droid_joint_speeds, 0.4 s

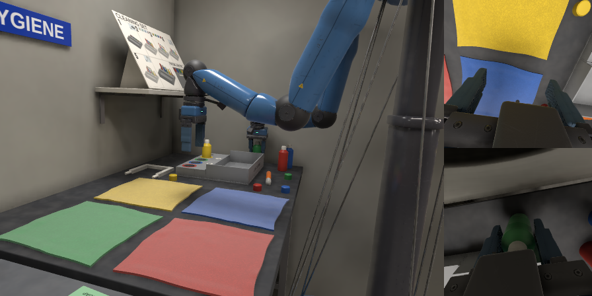R joints 26 2 98 -11 -95 63, 413 -423 61, 0 -21 -98, -100 0 0, 49. L joints -10 16 99 0 -115 10, 513 141 161, 0 0 -100, 0 -100 0, 94. Torso joints 757. Base. Camera 149 1000 312, 29 -94 -17, -95 -31 4

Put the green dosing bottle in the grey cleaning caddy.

[0.00, 0.00, 0.00, 0.00, 0.00, 0.00, 0.58, 0.00, 0.00, 0.00, 0.00, 0.00, 0.00, 0.00, 0.000, 0.000, 0.000, 0.000]
